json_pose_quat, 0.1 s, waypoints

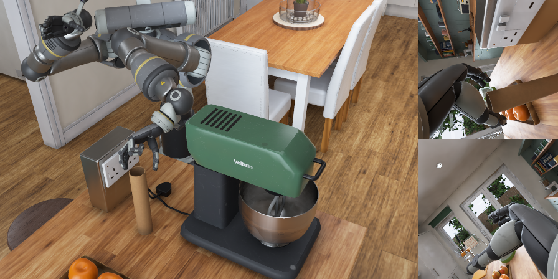R 601 49 490, 49 87 6, 83 -49 27, 81, tips 13 -10 103, 18 89 104, 3 90 105, -11 90 102, -24 88 86. L 726 376 214, 67 33 -67, -44 90 0, 66, tips 13 0 104, 20 -79 105, 5 -79 105, -8 -33 56, -18 -32 50. Camera 1406 1001 929, -70 -42 -57, -51 86 -2
{"right": {"position": [0.601, 0.049, 0.490], "rotation": [0.278, -0.539, -0.424, -0.673], "gripper": 0.081, "thumb": [0.013, -0.010, 0.103], "index": [0.018, 0.089, 0.104], "middle": [0.003, 0.090, 0.105], "ring": [-0.011, 0.090, 0.102], "little": [-0.024, 0.088, 0.086]}, "left": {"position": [0.726, 0.376, 0.214], "rotation": [0.397, -0.207, 0.889, 0.093], "gripper": 0.066, "thumb": [0.013, 0.000, 0.104], "index": [0.020, -0.079, 0.105], "middle": [0.005, -0.079, 0.105], "ring": [-0.008, -0.033, 0.056], "little": [-0.018, -0.032, 0.050]}}

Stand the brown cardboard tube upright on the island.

{"right": {"position": [0.602, 0.050, 0.490], "rotation": [0.278, -0.540, -0.424, -0.672]}, "left": {"position": [0.734, 0.382, 0.209], "rotation": [0.396, -0.208, 0.889, 0.093], "gripper": 0.060, "thumb": [0.013, -0.006, 0.105], "index": [0.019, -0.077, 0.106], "middle": [0.005, -0.077, 0.105], "ring": [-0.008, -0.034, 0.054], "little": [-0.018, -0.033, 0.049]}}
